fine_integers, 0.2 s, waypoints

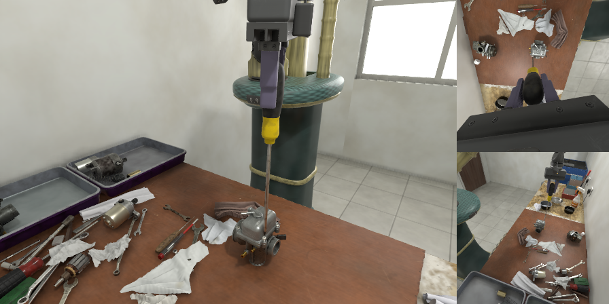R 586 312 352, 0 -3 -100, -95 -32 1, 33. Camera 923 502 437, -71 -57 -41, -62 79 -3
58643,31219,35229,25325,-18154,223,3310

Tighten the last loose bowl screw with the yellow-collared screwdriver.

58524,31303,35299,28825,-11872,173,2349
